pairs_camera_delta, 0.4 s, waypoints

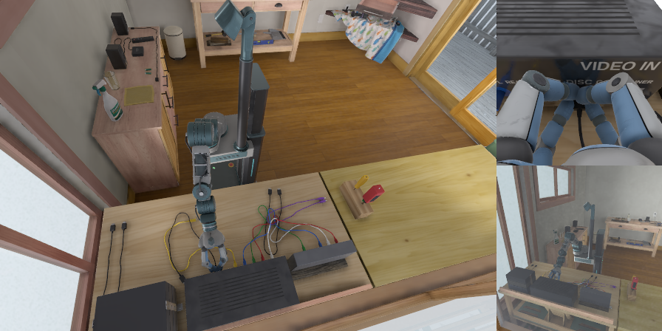R -130 419 911, 16 98 -6, -81 17 57, 15, tips 0 -11 150, 6 0 147, 0 23 155, -22 0 156. Base. Camera 1083, 7 -57 -82

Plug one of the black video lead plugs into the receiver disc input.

position x=+1 y=+4 z=-3 rotation rx=-0.7 ry=+0.1 rz=-0.2 grip=-7 thumb thumb_x=+0 thumb_y=-11 thumb_z=+4 index index_x=+13 index_y=+0 index_z=+6 middle middle_x=+0 middle_y=-6 middle_z=-3 ring ring_x=+6 ring_y=+0 ring_z=-3 | base forward=+0 left=+0 turn_left=+0.0
